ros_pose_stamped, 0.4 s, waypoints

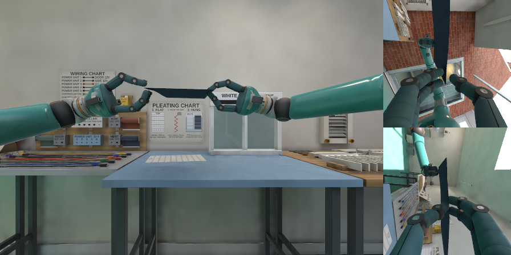R 638 -62 1088, -2 98 22, -17 -22 96, 0, tips 0 -3 144, 12 8 146, -12 8 146. L 573 129 1084, -6 -96 29, -15 29 94, 10, tips 0 13 146, 12 -15 146, -12 -15 146. Base. Head 0 0. Camera 186 0 981, 100 0 0, 0 -100 0
right_pose: {position: {x: 0.6383, y: -0.0623, z: 1.0876}, orientation: {x: -0.061, y: 0.623, z: 0.778, w: 0.062}}
right_gripper: {position: 0.0000}
right_thumb: {thumb_x: 0.0000, thumb_y: -0.0033, thumb_z: 0.1444}
right_index: {index_x: 0.0115, index_y: 0.0082, index_z: 0.1458}
right_middle: {middle_x: -0.0115, middle_y: 0.0081, middle_z: 0.1457}
left_pose: {position: {x: 0.5732, y: 0.1290, z: 1.0841}, orientation: {x: 0.593, y: -0.068, z: 0.045, w: 0.801}}
left_gripper: {position: 0.0104}
left_thumb: {thumb_x: 0.0000, thumb_y: 0.0128, thumb_z: 0.1456}
left_index: {index_x: 0.0115, index_y: -0.0145, index_z: 0.1464}
left_middle: {middle_x: -0.0115, middle_y: -0.0148, middle_z: 0.1463}
base: {forward: 0.0000, left: 0.0000, turn_left: 0.000}
head: {pan: -0.001, tilt: 0.001}

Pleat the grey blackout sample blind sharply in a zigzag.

right_pose: {position: {x: 0.6383, y: -0.0624, z: 1.0875}, orientation: {x: -0.062, y: 0.622, z: 0.778, w: 0.062}}
right_gripper: {position: 0.0003}
right_thumb: {thumb_x: 0.0000, thumb_y: 0.0247, thumb_z: 0.1254}
right_index: {index_x: 0.0115, index_y: -0.0178, index_z: 0.1308}
right_middle: {middle_x: -0.0115, middle_y: -0.0179, middle_z: 0.1307}
left_pose: {position: {x: 0.5735, y: 0.1219, z: 1.0838}, orientation: {x: 0.595, y: -0.066, z: 0.046, w: 0.800}}
left_gripper: {position: 0.0000}
left_thumb: {thumb_x: 0.0000, thumb_y: 0.0049, thumb_z: 0.1456}
left_index: {index_x: 0.0115, index_y: -0.0072, index_z: 0.1464}
left_middle: {middle_x: -0.0115, middle_y: -0.0086, middle_z: 0.1463}
base: {forward: 0.0001, left: -0.0001, turn_left: 0.000}
